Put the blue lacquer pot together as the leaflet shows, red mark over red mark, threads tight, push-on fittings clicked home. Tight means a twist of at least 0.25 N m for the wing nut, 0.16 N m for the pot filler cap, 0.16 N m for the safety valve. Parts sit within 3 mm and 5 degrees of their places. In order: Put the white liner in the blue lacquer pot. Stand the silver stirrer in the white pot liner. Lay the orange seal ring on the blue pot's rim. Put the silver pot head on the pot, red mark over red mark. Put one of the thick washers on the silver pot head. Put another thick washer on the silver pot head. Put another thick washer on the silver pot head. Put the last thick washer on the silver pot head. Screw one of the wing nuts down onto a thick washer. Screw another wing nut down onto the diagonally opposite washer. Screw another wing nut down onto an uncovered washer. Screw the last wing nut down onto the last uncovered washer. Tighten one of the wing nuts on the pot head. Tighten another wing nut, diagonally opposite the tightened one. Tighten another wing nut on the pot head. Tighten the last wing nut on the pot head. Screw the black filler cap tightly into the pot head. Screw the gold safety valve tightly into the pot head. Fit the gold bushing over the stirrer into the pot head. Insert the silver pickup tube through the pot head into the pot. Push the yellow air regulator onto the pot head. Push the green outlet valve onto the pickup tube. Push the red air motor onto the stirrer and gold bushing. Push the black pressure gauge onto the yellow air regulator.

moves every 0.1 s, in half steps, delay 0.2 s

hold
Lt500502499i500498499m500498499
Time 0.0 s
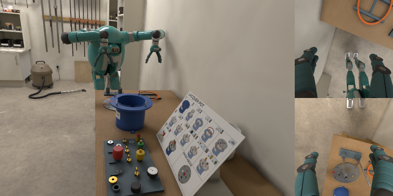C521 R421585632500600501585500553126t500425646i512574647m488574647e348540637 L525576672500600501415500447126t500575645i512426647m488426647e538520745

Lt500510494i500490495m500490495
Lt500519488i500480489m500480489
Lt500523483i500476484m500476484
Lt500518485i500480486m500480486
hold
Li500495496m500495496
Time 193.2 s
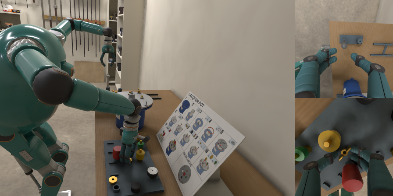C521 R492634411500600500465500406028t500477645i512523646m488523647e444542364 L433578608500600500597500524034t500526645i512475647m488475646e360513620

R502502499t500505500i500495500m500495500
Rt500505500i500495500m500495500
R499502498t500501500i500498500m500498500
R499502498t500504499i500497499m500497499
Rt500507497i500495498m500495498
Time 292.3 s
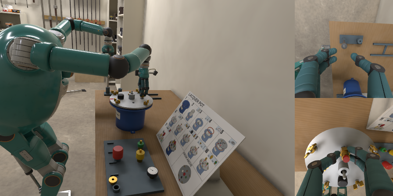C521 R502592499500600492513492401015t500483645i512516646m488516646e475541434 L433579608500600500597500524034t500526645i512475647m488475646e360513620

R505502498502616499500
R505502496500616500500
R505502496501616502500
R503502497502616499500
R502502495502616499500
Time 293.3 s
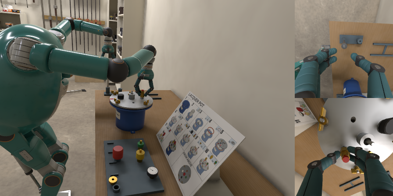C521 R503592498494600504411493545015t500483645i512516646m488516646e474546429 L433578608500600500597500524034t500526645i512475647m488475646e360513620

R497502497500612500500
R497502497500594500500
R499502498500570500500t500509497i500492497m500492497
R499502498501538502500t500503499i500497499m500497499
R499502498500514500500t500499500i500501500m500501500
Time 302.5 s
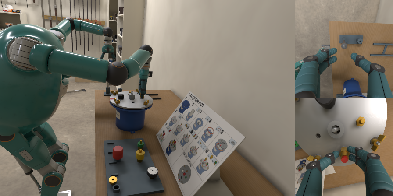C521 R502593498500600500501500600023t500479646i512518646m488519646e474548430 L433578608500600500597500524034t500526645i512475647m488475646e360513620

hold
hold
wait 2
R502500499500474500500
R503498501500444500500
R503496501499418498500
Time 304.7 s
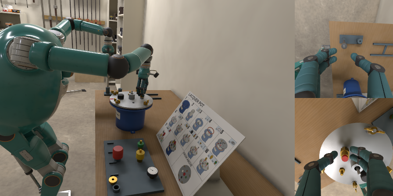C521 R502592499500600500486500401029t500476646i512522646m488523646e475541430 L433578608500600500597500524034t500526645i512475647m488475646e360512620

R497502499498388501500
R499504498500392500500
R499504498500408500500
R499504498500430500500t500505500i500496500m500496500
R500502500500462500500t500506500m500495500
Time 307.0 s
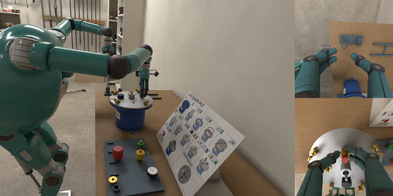C521 R502593499500600500502500400016t500483646i512515646m488517646e475542430 L433578608500600500597500524034t500526645i512475647m488475646e360513620

R500500500502612499500
R500500500502612499500
R500500500503612501500
R500500500503612501500
R500500500500614500500t500511496i500494498m500491498
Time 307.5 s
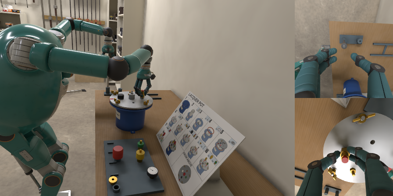C521 R502593498500600500414500449016t500483646i512515646m488517646e474544430 L433578608500600500597500524034t500526645i512475647m488475646e360513620

R500500500500614500500t500512495i500493498m500490497
R500500500502612499500t500513495i500492498m500489497
R500500500502612499500i500492497
R500500500502612499500e497516503
R500500500502614499500
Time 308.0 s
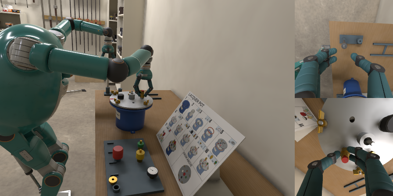C521 R502593498500600500413500550015t500483646i512515646m488517646e474546430 L433578608500600500597500524034t500526645i512475647m488475646e360513620

R501500502500610500500
R501500502500592500500
R501500502499568498500t500510496i500495498m500492497
R503500501499538498500t500504499i500498500m500497500
Rt500499500i500501500m500501500
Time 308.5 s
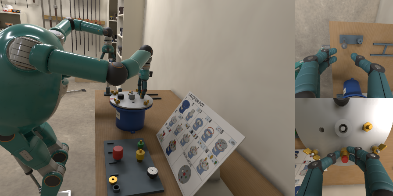C521 R502593498500600500490500599015t500483646i512515646m488516646e474549431 L433578608500600500597500524034t500526645i512475647m488475646e360513620

R502500499500502500500t500498500i500503500m500503500
Rt500497500i500504500m500504500
R502502499t500497499i500505500m500505500
Rt500496499i500505500
Ri500504501
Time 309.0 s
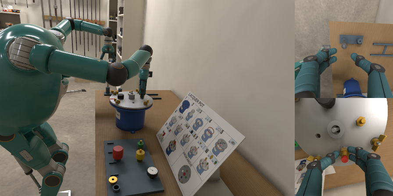C521 R502593498500600500501500600022t500480646i512518646m488520647e474549431 L433578608500600500597500524034t500526645i512475647m488475646e360513620

Rt500498500
hold
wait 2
R500498500500474500500
R500496500500444500500
R503496501500418500500
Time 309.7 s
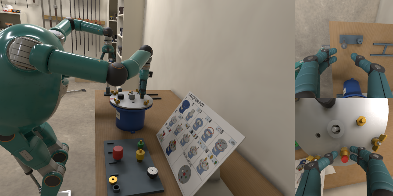C521 R502593498500600500498500600029t500476645i512522647m488523647e474549431 L433578608500600500597500524034t500526645i512475647m488475646e360513620

R503496501500398500500
R501496502500390500500
R501496502498388501500
R501498502497386499500
R501498502499386498500
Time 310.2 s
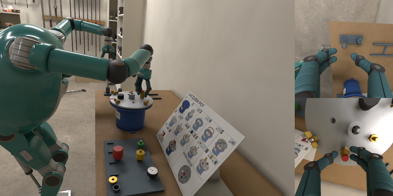C521 R502592498500600500423500563029t500476645i512522647m488523647e474545430 L433578608500600500597500524034t500526645i512475647m488475646e360512620

R501500502500386500500
R501500502498388501500
R499500503498388501500
R499500503500386500500
R498500501500386500500
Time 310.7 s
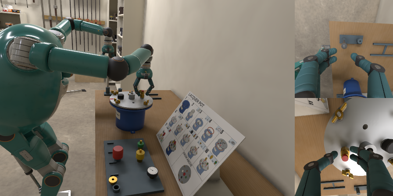C521 R503592499500600500407500464029t500476645i512522647m488523647e474542430 L433578608500600500597500524034t500526645i512475647m488475646e360512620

R498500501500386500500
R498500501500386500500
R497500499497386499500
R497500499497388499500
R498502501500388500500e501502497
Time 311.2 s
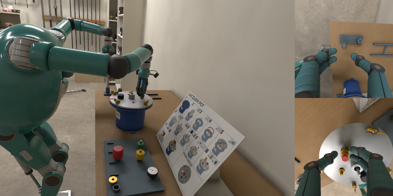C521 R502592499500600500487500401029t500476645i512522647m488523647e475541430 L433578608500600500597500524034t500526645i512475647m488475646e360513620

R499504498500386500500
R499504498498390501500
R500502500500408500500
R498504501500432500500t500504500i500496500m500495500
R499502498500462500500t500505500i500495500
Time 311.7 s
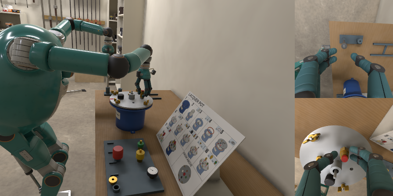C521 R502592499500600500578500438029t500476645i512522647m488523647e475540429 L433578608500600500597500524034t500526645i512475647m488475646e360513620

Rt500505500i500495500m500495500
Rt500505500i500495500m500495500
Rt500501500i500495500m500495500
Ri500495500m500495500
Rt500507497i500495498m500495498
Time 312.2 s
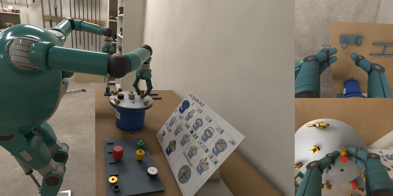C521 R501593499500600500591500458018t500481646i512516647m488517647e475540429 L433578608500600500597500524034t500526645i512475647m488475646e360513620

Rt500522491i500486494m500485494
Rt500533482i500477488m500476488
Rt500535479i500474487m500473486
Rt500534479i500474487m500472486
Ri500474487
hold
Rt500533480
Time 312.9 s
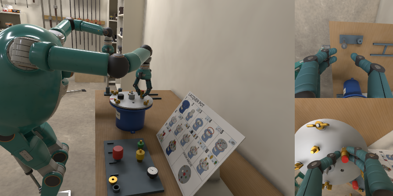C521 R501593499500600500591500458013t500484645i512514646m488515646e475540429 L433578608500600500597500524034t500526645i512475647m488475646e360513620

hold
R502500499500504500500
R502500499500524500500
R502500499500548500500
R500500500501576502500
R500500500501596502500
R500500500502604499500
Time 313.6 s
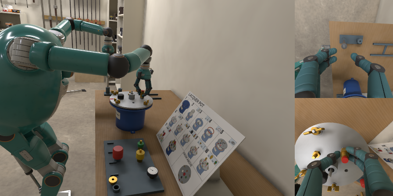C521 R502593499500600500571500430012t500484645i512513646m488515646e475540429 L433578608500600500597500524034t500526645i512475647m488475646e360513620

R500500500502606499500
R500500500503606501500
R500500500501606502500
R500500500501606502500
R500500500502606499500
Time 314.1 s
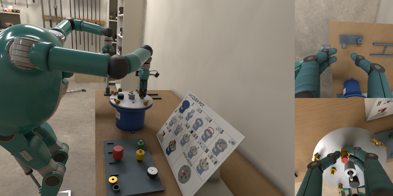C521 R502593499500600500481499402012t500484645i512513646m488515646e475542430 L433578608500600500597500524034t500526645i512475647m488475646e360513620

R500500500502606499500e497514499
R500500500502606499500
R500500500502608499500
R500500500502608499500
R501500502502606499500
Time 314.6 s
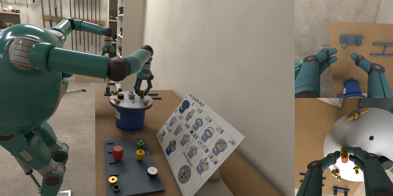C521 R502593498500600500407499463012t500484645i512513646m488515646e474544430 L433578608500600500597500524034t500526645i512475647m488475646e360513620

R501500502502606499500
R501500502502606499500
R501500502501604497500
R501500502501600497500
R503500501501590497500
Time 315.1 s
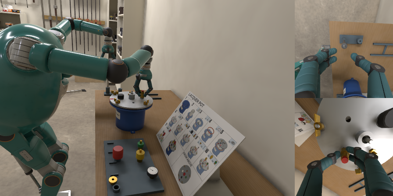C521 R502593498499600500418499557012t500484645i512513646m488515646e474546430 L433578608500600500597500524034t500526645i512475647m488475646e360513620

R503500501502568499500m500471485e503490497
R503500501500548500500
R504500500499548498500
R504500500499556498500t500532481i500478488m500470484
R504500500501556497500
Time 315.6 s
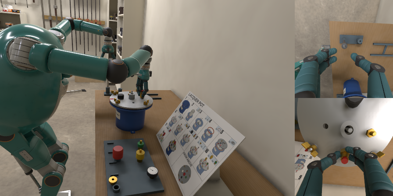C521 R501593498499600500466500594011t500485644i512511646m488516647e474546430 L433578608500600500597500524034t500526645i512475647m488475646e360513620

R506500499501546497500
R506500499499528498500i500480490
hold
Ri500482491m500468483
hold
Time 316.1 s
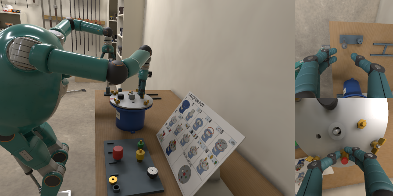C521 R501593498499600500497500600010t500485644i512508645m488517647e474547430 L433578608500600500597500524034t500526645i512475647m488475646e360513620

Rt500525487i500487493m500475488
Rt500509497i500496498m500491497 L503508501
R508496498t500499500i500501500m500501500 L504518500
R508474498t500498500i500502500m500502500 L505532498498498501500
R508450494t500500499i500501500m500499500 L507542497
R502436471t500499500i500500499m500500499e505456472 L506544499
R492446444500494500500t500493501i500508500m500505500e503442439 L504542500501500502500
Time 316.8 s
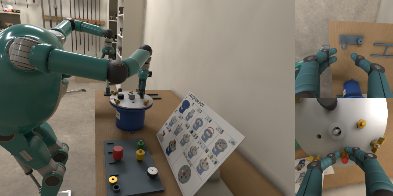C521 R501590498500600500498500600015t500483645i512511645m488519647e474544430 L434583608500600499597500524034t500526645i512475647m488475646e361514620

R487472418500484500500t500492501i500513501m500507500e495454412 L504536498
R484502402500474500500t500493501m500506500e487482398 L501534497
R482520398499468503500i500508501 L499534498
R480526399499464503500t500497501 L500534500
R483524400500460500500t500498500 L501526502
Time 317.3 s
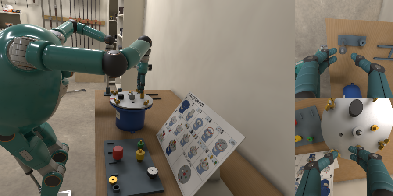C521 R499582478501600500484500599031t500476645i512522646m488525647e472536407 L435594607499600500597501524034t500526645i512475647m488475646e365517621

R482528398498460501500 L500520500t500496500i500505500m500503501
R483530400498458501500i500501500 Lt500495500m500504501
R484532402500458500500 Lt500495500i500506500m500504500
R482534403500458500500 L500500500t500495500i500506500m500506500
R482534403498456501500 Lt500495500i500506500m500506500
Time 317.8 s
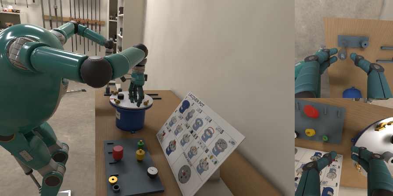C521 R494590451500600500449500586035t500473645i512525646m488526647e460537381 L435600607499600500597501524027t500522645i512479647m488477647e366518621

R484536402498456501500 Lt500495500i500506500m500505500
R484536402498456501500 Lt500500501i500501500m500506500
R482538403500456500500 Lt500501500m500506500
R483538405500456500500 Lm500506500
R485538404498456501500 Lm500506499
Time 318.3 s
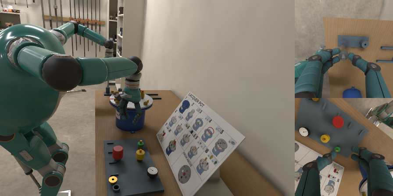C521 R489599424500600500419500559035t500473645i512525646m488526647e443531363 L435599607499600500597501524018t500519646i512483647m488485647e365518621

R485540404498456501500 Lt500494499i500504499m500502499
R483542405500456500500 Lt500491497i500507498m500503498
R484544406500458500500 Lt500488496i500509497m500504498
R484546408500462500500 Lt500490496m500505498
R485548410499466498500 Li500510497m500505498
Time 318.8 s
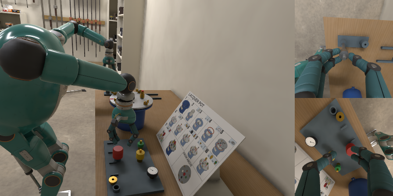C521 R484611398500600500402500522035t500473645i512525646m488526647e429522355 L435600607499600500597501524015t500518646i512483647m488488646e366518621

R487544429499476498500
R491536451498486501500
R495520476
R498506492500498500500
hold
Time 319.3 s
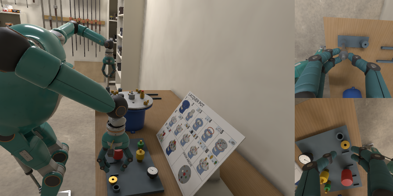C521 R481622379500600500400500499035t500473645i512525646m488526647e425520354 L434600607499600500597501524014t500517645i512483647m488489646e366518621

hold
R499516503
R497532503
R496538502
R498536501
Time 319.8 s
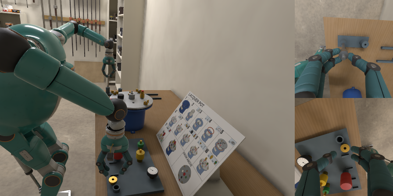C521 R480624379500600500400500499035t500473645i512525646m488526647e426522354 L435600607499600500597501524014t500517645i512483647m488489646e366518621

R501530502
R500522500
R500512500
hold
hold
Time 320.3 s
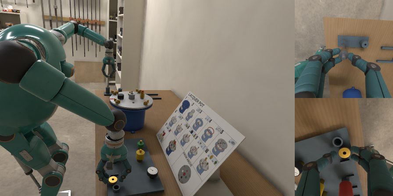C521 R480632379500600500400500499035t500473645i512525646m488526647e427527354 L435600607499600500597501524014t500517645i512483647m488489646e366518621

Rt500504500i500496500m500495500
Rt500505500
Rt500505500i500495500m500495500
Rt500505500i500495500m500495500
Rt500505500i500495500m500495500
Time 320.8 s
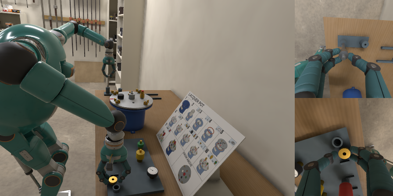C521 R480632380500600500400500499027t500478645i512522646m488521647e427527354 L435600607499600500597501524014t500517645i512483647m488489646e366518621

Rt500502500i500495500m500494500
Rt500502499i500499499m500498499
Rt500505498i500497499m500496498
Rt500508497i500497498m500496498
Ri500496499
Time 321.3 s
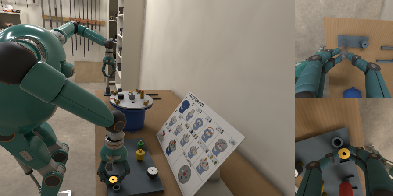C521 R480632379500600500400500499022t500479646i512519646m488518647e427527354 L435600607499600500597501524014t500517645i512483647m488489646e366518621

Rm500495499
Ri500495499
Lt500491497i500511496
R500498500 L500498500
R499482503 L500488500
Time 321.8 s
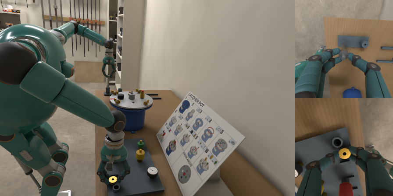C521 R480632380500600500400500499021t500480645i512519647m488518647e427527354 L435600607499600500597501524014t500517645i512483647m488489646e366518621

R500464509 L500476500
R503450536500502500500 L498462501
R506444566500504500500 L498450501
R507446583500508500500 L500444500t500490496m500505498
R507450587500512500500e522508510 L502440499t500488496i500512495m500506498
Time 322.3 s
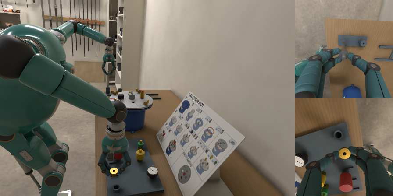C521 R481622387500600500400500500021t500481645i512519647m488518647e427523354 L434592607499600500597501524014t500517645i512484647m488489646e364516621

R508452589500516500500e530516513 L500428500t500487495i500513494m500507497
R508454591500518500500e538522516 L503414497
R508454591500518500500e542522520 L518412476
R507458592501518502500 L532424450i500513495m500506498
R509458593501520502500 L547442430e566496496
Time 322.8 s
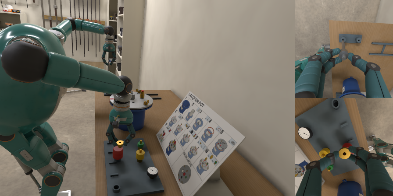C521 R483609411500600499401501515020t500481645i512519647m488518647e436528358 L436571605500600500597500524013t500517645i512484646m488490646e363512620

R509456593502520499500 L555460418e577490491
R507458593502520499500 L556470411e586494487
R507458593500520500500 L556470411
R507460593501522502500 L559472412
R507460593501522502500 L558474414
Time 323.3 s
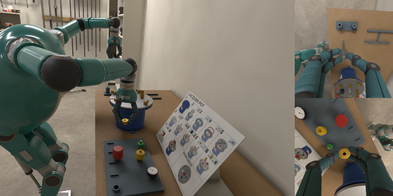C521 R485597437500600500405500533020t500481645i512519647m488518647e451535370 L450559583499600500597501524013t500517645i512484646m488489646e385511617

R507460593502522499500 L549476425
R507460593502522499500 L540478438
R507462593500522500500 L527484457
R508462595500522500500 L516492473
R506464596502520499500 L508496488
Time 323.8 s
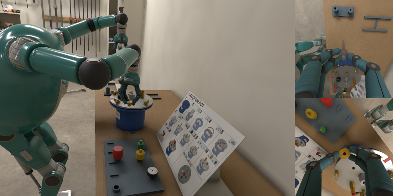C521 R487587462500600500414500551020t500481645i512519647m488518647e466538392 L462553565499600500597501524013t500517645i512484646m488489646e404510608

R506464596502520499500 L503498497499500498500
R506468596500520500500e524466592
R507472593500518500500e517456589 Le496494500
R507482578502514499500e509472573
R504492557502508499500
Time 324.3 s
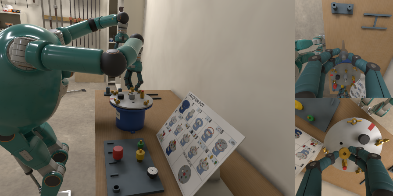C521 R489578488500600499425500567020t500481645i512519647m488518647e474532417 L464553563500600500597501525013t500517645i512484646m488489646e405509607

R503500530502504499500
R502500510
hold
hold
hold
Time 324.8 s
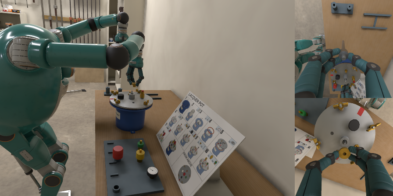C521 R490577496500600500428500570020t500481645i512519647m488518647e475531424 L464553563500600500597500524013t500517645i512484646m488489646e405509607

hold
L498500501
L499500503
hold
Rt500505499i500495498m500495498
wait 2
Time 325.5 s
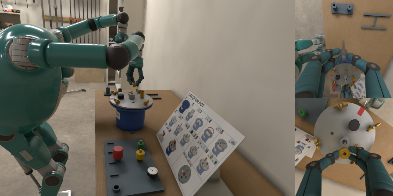C521 R490577496500600500428500570020t500481645i512519646m488518647e475531424 L463553564500600500597500524013t500517645i512484646m488489646e405509608

R497504497
R493510494
R490518492501500502500
R487520491
R490518493501500502500
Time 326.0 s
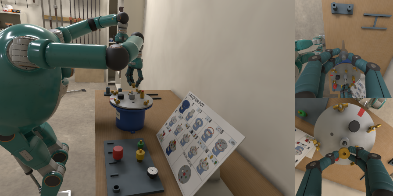C521 R489579495500600501428499570021t500480646i512518646m488517646e475532422 L463553564500600500597500524013t500517645i512484646m488489646e405509608

R497514497
R499512498
R500510500
hold
R500502500
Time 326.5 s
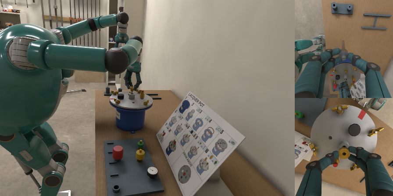C521 R488583494499600501428498570021t500480646i512518646m488517646e475534421 L463553564500600500597500524013t500517645i512484646m488489646e405509608

hold
hold
R500506500499500498500
R499514503498500495500
R499518503
R499516503498500496500
